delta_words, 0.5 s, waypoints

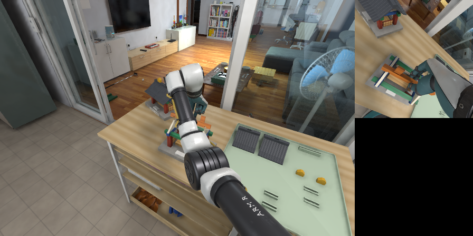R 61 440 580, -16 95 -27, 49 31 81, 7, tips 15 35 124, 24 56 126, 6 58 126, -10 42 56, -22 42 51. Base. Camera 630, 0 60 80, 100 -1 0

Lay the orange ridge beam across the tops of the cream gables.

R down 8 tipaway 0 close 7t502516494i498490497m499492497r500500500l501499500 B500500500
